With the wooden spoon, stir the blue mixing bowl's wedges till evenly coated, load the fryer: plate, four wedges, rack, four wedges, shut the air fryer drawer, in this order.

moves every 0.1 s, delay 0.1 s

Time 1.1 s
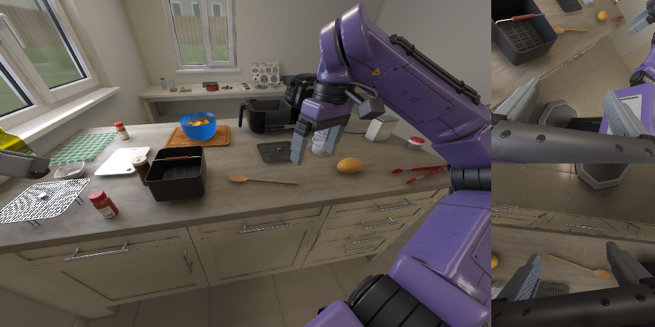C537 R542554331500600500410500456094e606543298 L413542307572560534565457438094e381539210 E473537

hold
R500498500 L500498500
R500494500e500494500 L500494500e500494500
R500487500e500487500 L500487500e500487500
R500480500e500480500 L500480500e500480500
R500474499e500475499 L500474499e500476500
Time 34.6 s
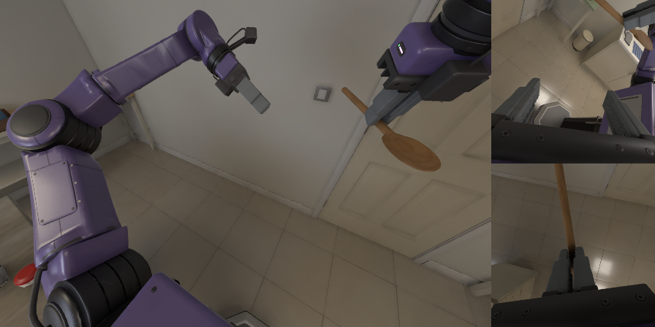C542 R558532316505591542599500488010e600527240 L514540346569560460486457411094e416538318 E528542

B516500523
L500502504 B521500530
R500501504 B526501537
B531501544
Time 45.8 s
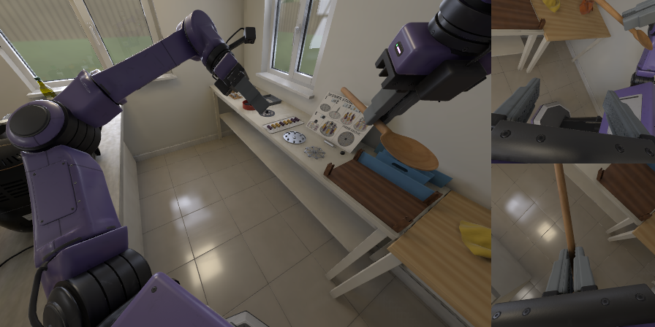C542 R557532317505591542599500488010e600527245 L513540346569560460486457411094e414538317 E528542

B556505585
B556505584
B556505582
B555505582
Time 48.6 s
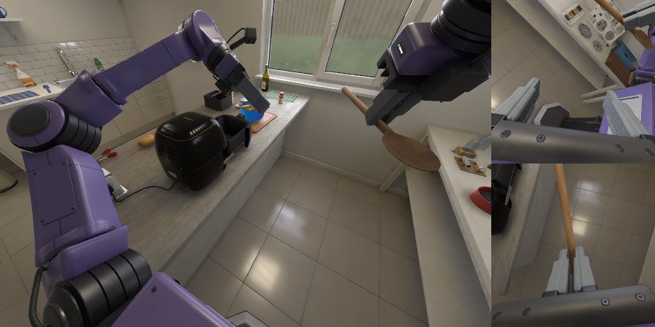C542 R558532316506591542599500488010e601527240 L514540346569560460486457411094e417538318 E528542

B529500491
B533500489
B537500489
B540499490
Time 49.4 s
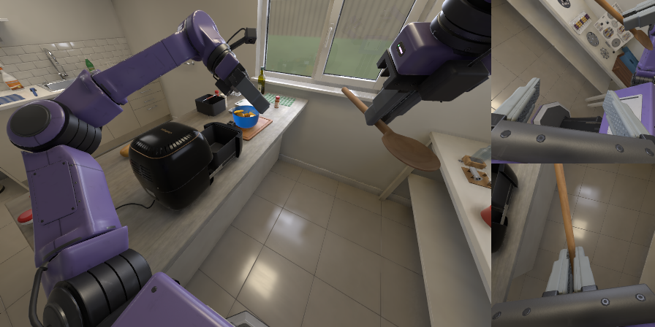C542 R558532316505591542599500488010e600527239 L514540346569560460486457411094e416538318 E528542

B556498494
B559498496
B561498498
B563498499
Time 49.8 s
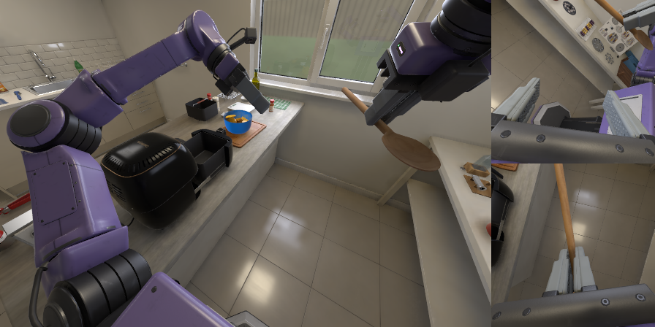C542 R558532316505591542599500488010e600527239 L514540346569560460486457411094e416538317 E528542

B566498500
B568499502
B570499502
B571499502
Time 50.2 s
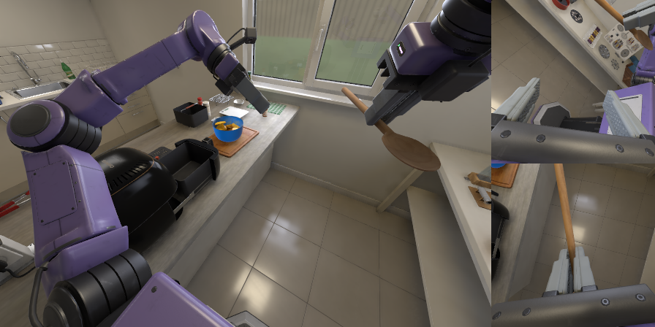C542 R558532316505591542599500488010e602527242 L514540346569560460486457411094e418538321 E528542

B573499501
B574499502
B575499502
B575499502
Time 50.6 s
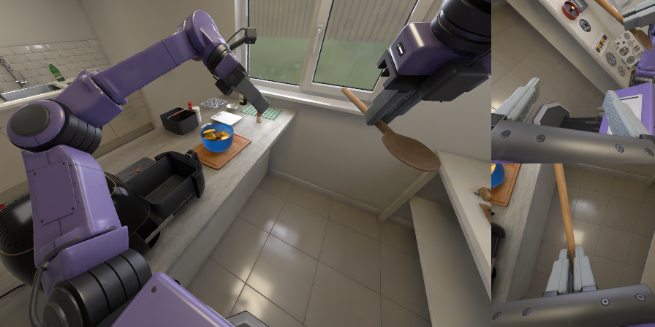C542 R558532316505591542599500488010e602527242 L514540346569560460486457411094e418538321 E528542

B576500502
B577500502
B577500500
B577499499
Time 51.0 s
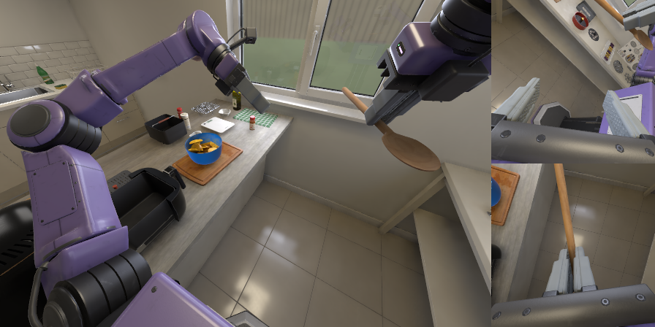C542 R558532316505591542599500488010e600527239 L514540346569560460486457411094e416538317 E528542

B576499500
B576500501
B575500502
B574500501
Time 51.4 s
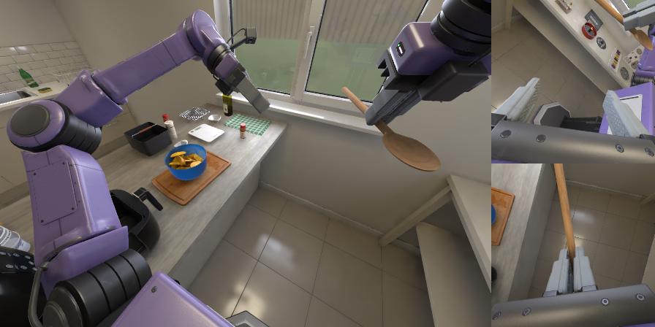C542 R558532316505591542599500488010e602527242 L514540346569560460486457411094e418538321 E528542

B573500500
B571500500
B570500500
B568500500
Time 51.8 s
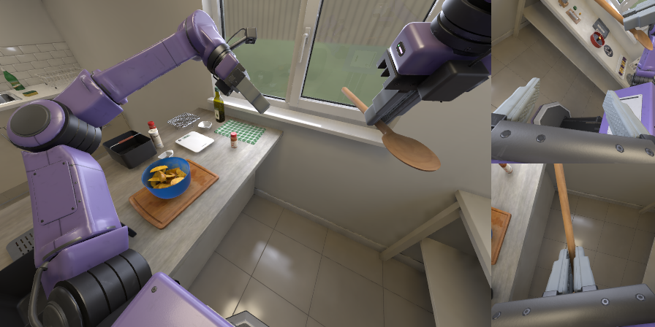C542 R558532316505591542599500488010e600527239 L514540346569560460486457411094e416538317 E528542

B566500500
B564500500
B562500500
B559500500
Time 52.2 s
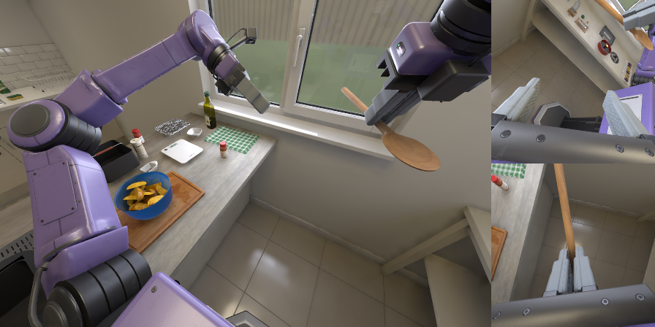C542 R558532316505591542599500488010e601527242 L514540346569560460486457411094e418538320 E528542

B556500499
B553500499
B550500500
B547500500
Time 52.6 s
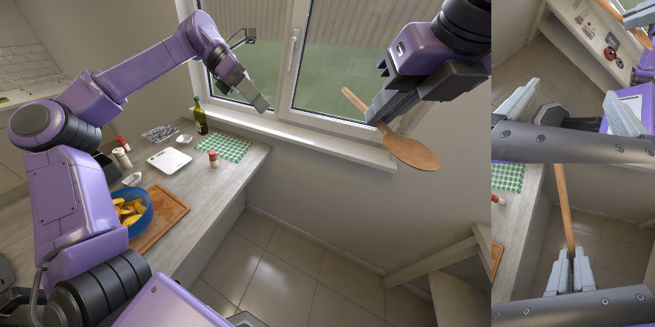C542 R558532316505591542599500488010e601527241 L514540346569560460486457411094e417538319 E528542

B544500500
B540500500
B537500500
B533500499
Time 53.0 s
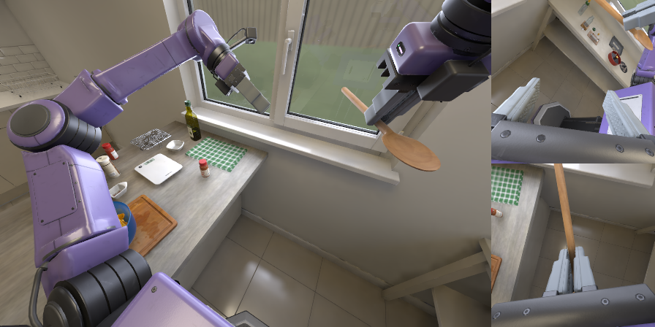C542 R558532316505591542599500488010e601527240 L514541346569560460486457411094e417538318 E528542

B529500499
B525500500
B522500500
B518500500
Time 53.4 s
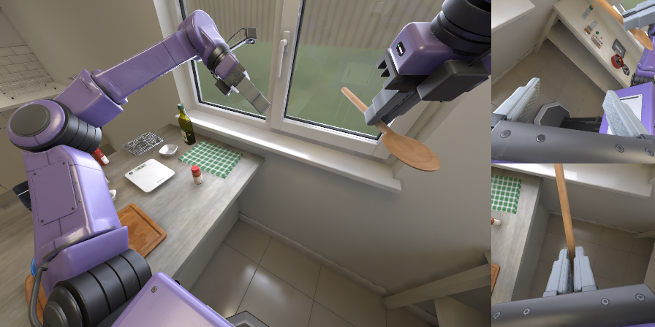C542 R558532316505591542599500488010e600527240 L514540346569560460486457411094e416538318 E528542

B514500500
B509500499
B505500499
B502500500
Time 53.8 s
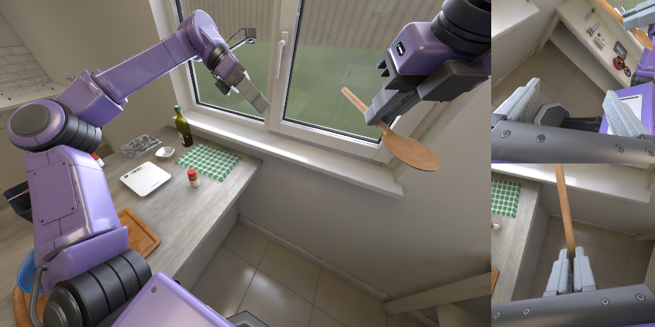C542 R558532316505591542599500488010e600527238 L514541346569560460486457411094e416538317 E528542

B500500504
B500500510
B500500518
B500500525
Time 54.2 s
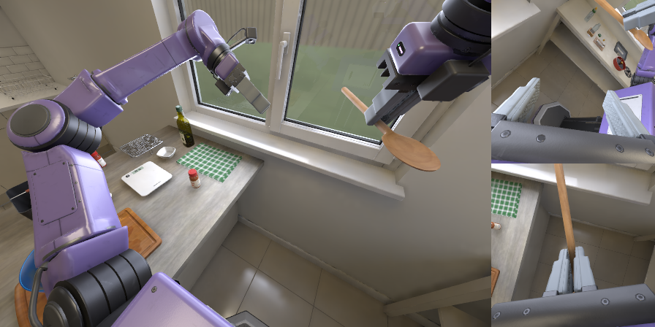C542 R558532316505591542599500488010e600527240 L514540346569560460486457411094e415538317 E528542

L498500501 B500500532
R498500500 B500500538
B500500544
B500500550
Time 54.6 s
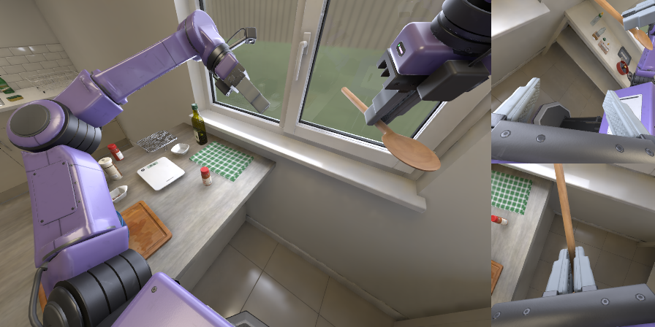C542 R558532316505591542599500488010e600527239 L514540346569560460486457411094e416538317 E528542

R499499500 B500500556
B500500561
L499500500 B500500565
B500500569
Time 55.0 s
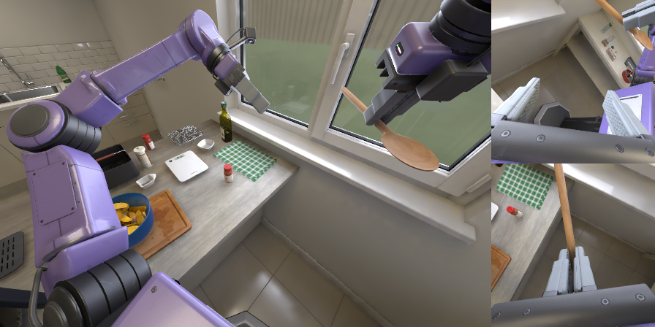C542 R557532317505591542599500488010e599527242 L514540346569560460486457411094e413538315 E528542

B500500573
B500500577
B500500580
R499500500 L499500500 B500500582
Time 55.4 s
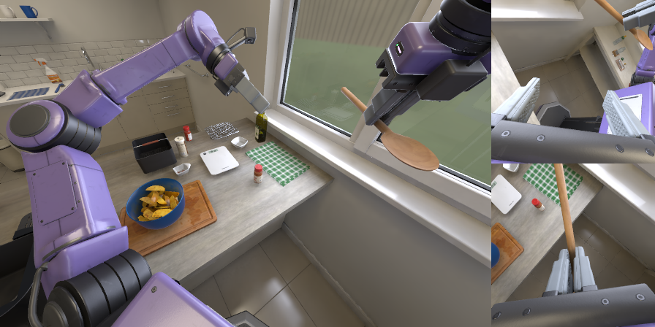C542 R557532317505591542599500488010e600527239 L514540346569560460486457411094e416538317 E528542

B500500583
B500500585
B500500586
B500500586
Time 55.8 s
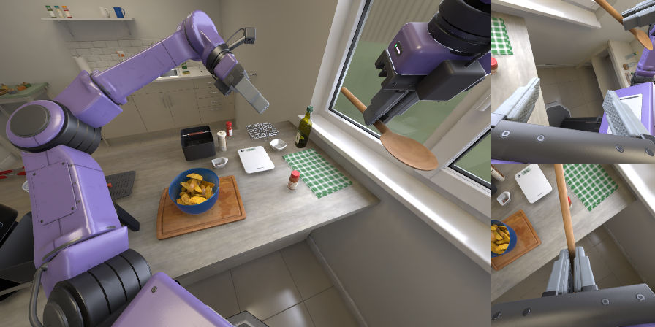C542 R557532317505591542599500488010e599527242 L513540346569560460486457411094e413538314 E528542

B500500586
B500500585
B501500583
B501500581
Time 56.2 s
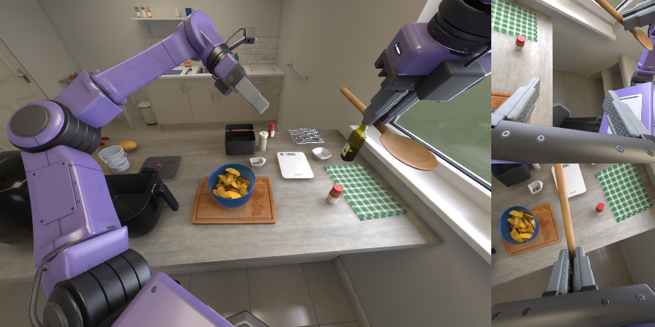C542 R557532317505591542599500488010e599527242 L513540346569560460486457411094e413538315 E528542

B500500579
B500500575
R500499498 B500500571
B500500567
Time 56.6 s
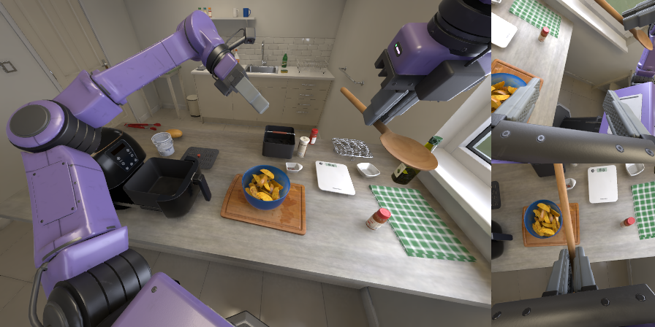C542 R557532317505591542599500488010e599527242 L513540346569560460486457411094e413538315 E528542

B500500563
B500500558
B500500553
L501500499 B500500547
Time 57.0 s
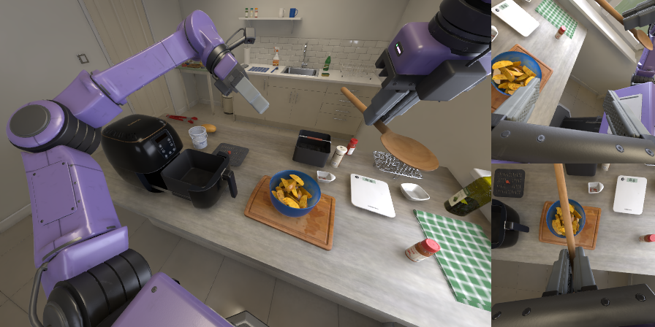C542 R557532317505591542599500488010e599527241 L513540346569560460486457411094e414538316 E528542

B500500541
R501500499 B500500535
B500500529
L502499499 B500500522
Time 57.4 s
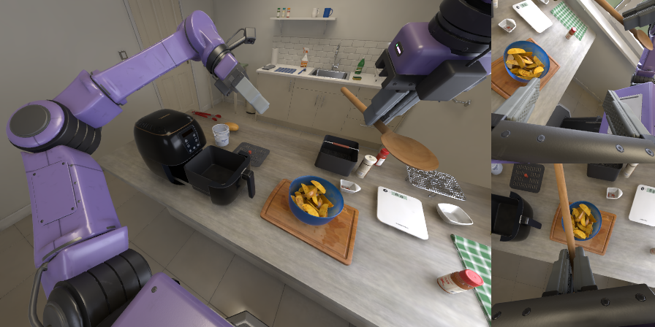C542 R557532317506591542599499488010e600527240 L514540346569560460486457411094e415538316 E528542

B500500515
R502500499 B500500508
L502500500
hold
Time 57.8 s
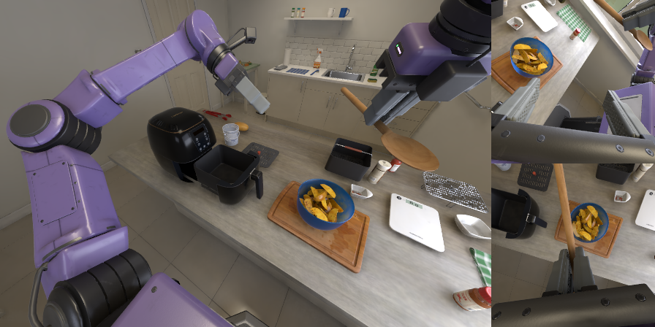C542 R558532316505591542599500488010e600527239 L514540346569560460486457411094e416538317 E528542

L501500500
hold
hold
E498500
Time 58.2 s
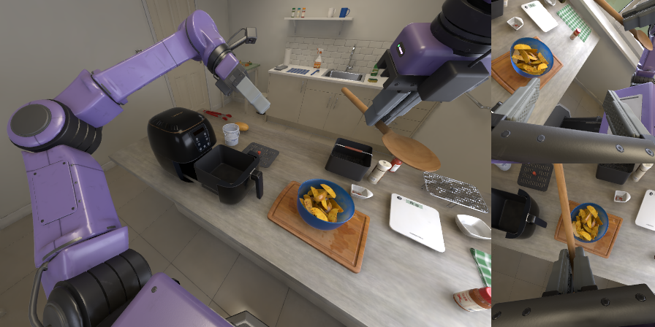C542 R558532316505591542599500488010e600527239 L514540346569560460486457411094e416538317 E528542

E483504
E456510
E427517
E411521
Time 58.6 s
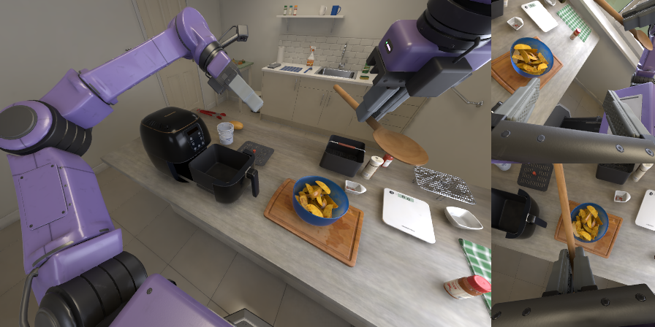C544 R549532322501591542600500498010e599527249 L502540347573560467495457410094e408537309 E522543

E416519
E442513
hold
hold
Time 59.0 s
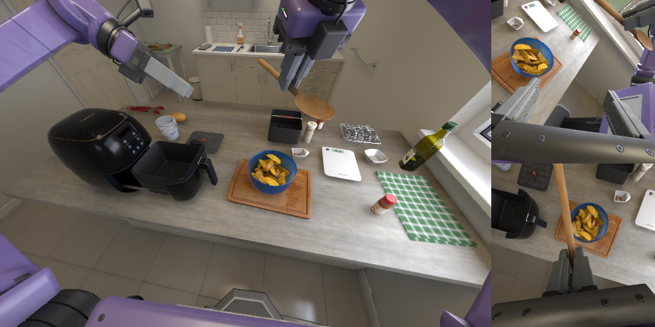C548 R516530334487591540595500531010e587525281 L464538342580560493525457413094e387536275 E503548

hold
hold
hold
hold
R501512502503494501500 L505505505494500499460
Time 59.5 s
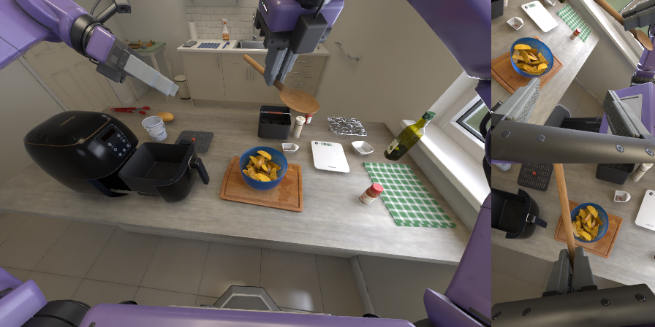C548 R514530334487591540595500532010e586525283 L462538342580560494526457414094e387536273 E502548

R502524504505488501500 L509511510487500498460
R504536507507483502500 L513516516482501498463
R506540508508481502500 L515518518481501497500
R506542508508480503500 L515518518480501497500
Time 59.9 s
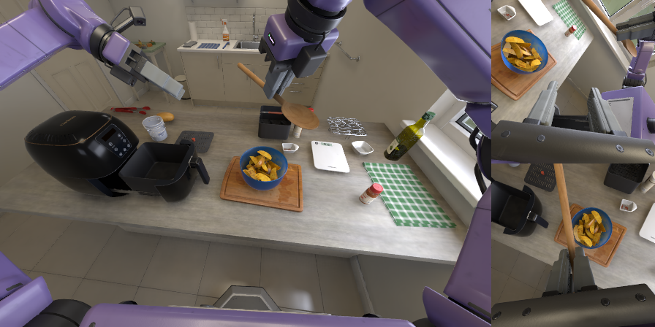C548 R515541336478587544587498548010e595535286 L466543346581556483524441423046e392536281 E502548

R504541506509479502500 L514517517480500497500
R503540505509479502500 L513516516480500497500
R503540505509479502500 L512516516481500497500
R504541505508480503500 L513516517481501497500
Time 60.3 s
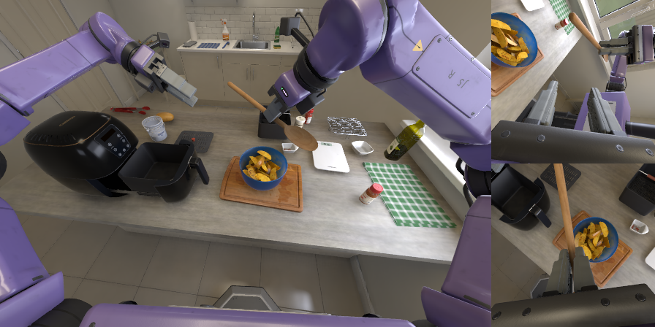C548 R517555338464581546572493569010e606550286 L471549352583548469522423440046e400538291 E502548

R504541505508480503500 L514516518481501497500
R504538505508482502500 L514516518480501497500
R503532504507484501500 L513516517481500497500
R501519502505490501500 L512514516482500497500
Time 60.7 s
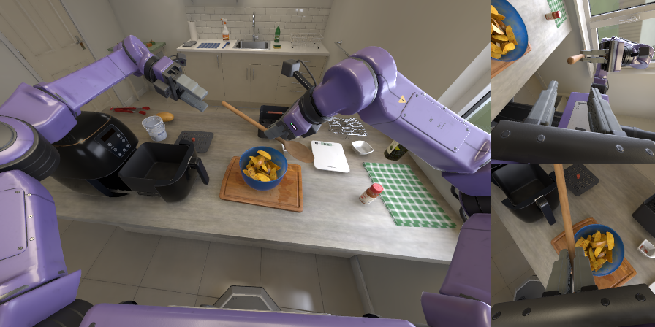C548 R518570340450575544553487584010e613562283 L476555359584534457518409463046e411545300 E502548

R500509500 L510512514484500497500
L507508509489500498500
hold
hold
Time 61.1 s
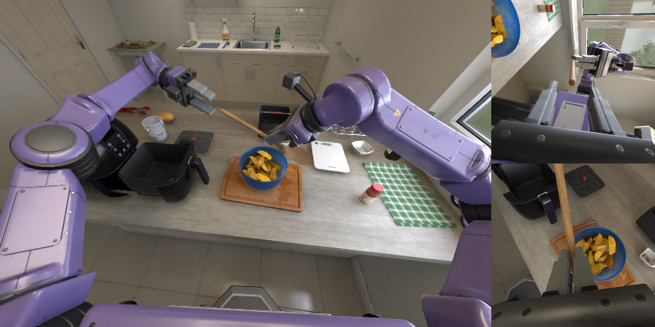C548 R518572340449574543551486585010e615564282 L478558362584527453516405474046e419550305 E502548

hold
hold
R500499500
R500499501 L499500501
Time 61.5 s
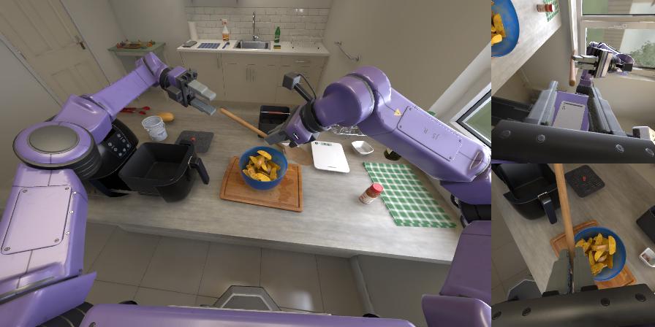C548 R518571340449574543552486585010e615564282 L478558362584527453516405474046e419550306 E502548

hold
hold
hold
L508503495500500501500
L517506491501500501500e489498496
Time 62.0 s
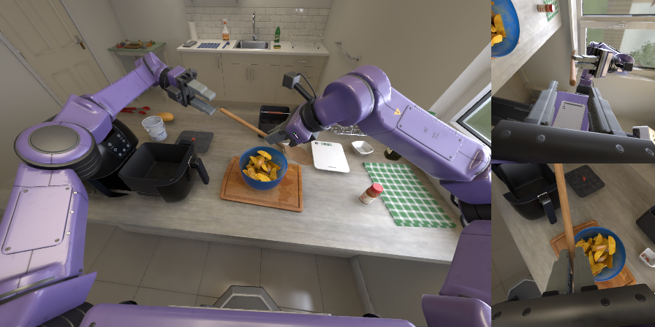C548 R518571340449574543552486585010e615564282 L478558363584527453516405474046e418550305 E502548

Re499503502 L524508487501500501500e486500495
L526508486501500501500e486504496
L526508485e488506497
L526508486e490507498
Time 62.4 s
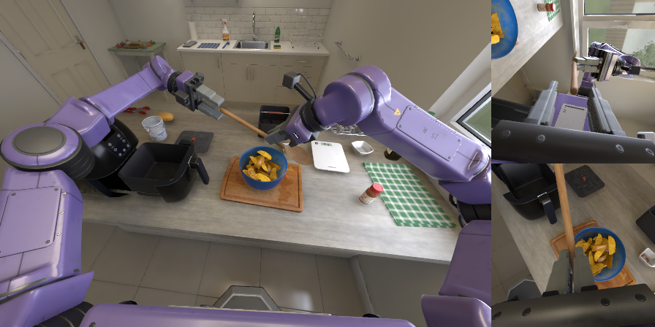C548 R518571340449574543552486584010e615565283 L486561358584529453518405473046e414551304 E502548

L525508486e492507499
L525508487e494507499
L523508487e495510501
L520507489
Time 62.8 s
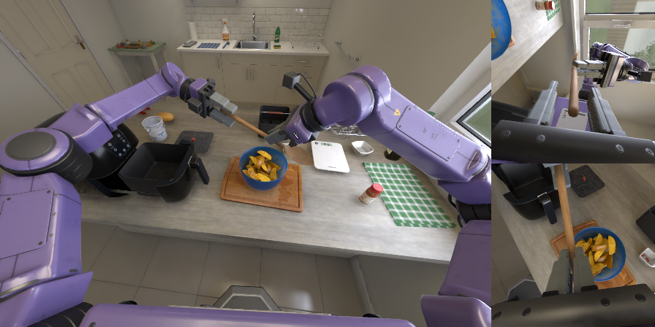C548 R518571340449574543552486585010e615565283 L496564353584529454518405473046e411554304 E502548

L513505493
L506502497
hold
L500500499500500500460
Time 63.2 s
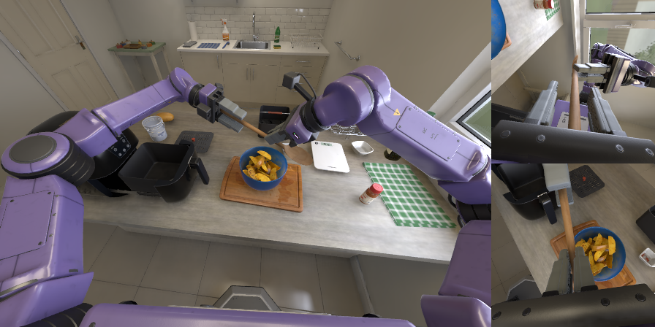C548 R518571340449574543552486585010e615565282 L500566351584529454518405473046e411555304 E502548

L500500499500500500460
L500500500500500500472
hold
hold
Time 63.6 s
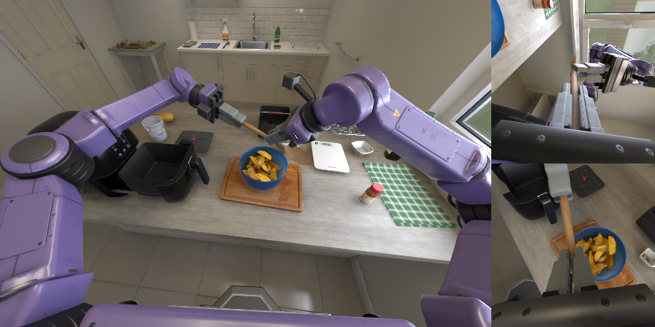C548 R518572341449574543552486585010e615565283 L500565351584528453517405474011e411555304 E502548

hold
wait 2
R500498499500500500530
hold
R500499500
